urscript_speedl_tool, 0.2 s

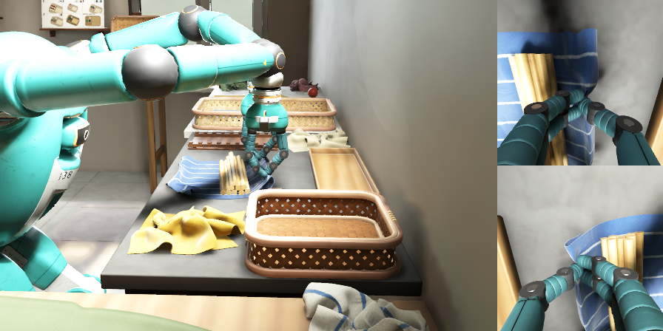R 38 344 1170, 0 100 0, -100 0 5, 0, tips 0 -4 145, 12 4 147, -12 6 148. L 27 346 1319, 0 100 0, 100 0 -5, 0, tips 0 6 145, 12 -3 147, -12 -4 147. Base. Camera 391, 0 27 96, 100 0 0

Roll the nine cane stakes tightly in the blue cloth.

speedl(in_tool([0.000, 0.001, -0.007, 0.02, 0.00, 0.00]), a=5) # right
rq_move(255) # right
set_thumb([0.000, 0.000, 0.000]) # right
set_index([0.000, 0.000, 0.000]) # right
set_middle([0.000, 0.000, 0.000]) # right
speedl(in_tool([0.000, 0.000, -0.005, -0.02, 0.00, 0.00]), a=5) # left
rq_move(255) # left
set_thumb([0.000, 0.000, 0.000]) # left
set_index([0.000, 0.000, 0.000]) # left
set_middle([0.000, 0.000, 0.000]) # left
set_base([0.000, 0.000, 0.00])
